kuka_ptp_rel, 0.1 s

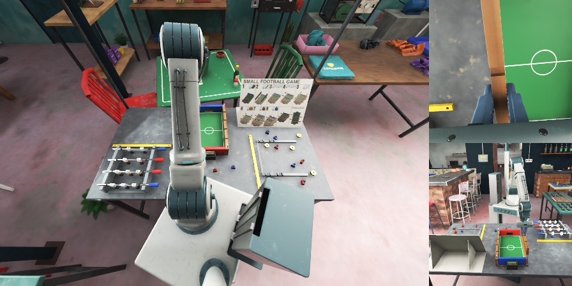R joints 67 41 9 104 -10 36 14, 315 -444 143, 1 -1 -100, -91 -41 0, 16. Torso joints 593. Base. Head -67 56. Camera -49 84 812, 22 -51 -83, -92 -39 0

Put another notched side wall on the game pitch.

PTP_REL {A1 -0.08, A2 0.18, A3 -0.03, A4 0.03, A5 -0.05, A6 -0.20, A7 0.11}
GRIP(7.7)
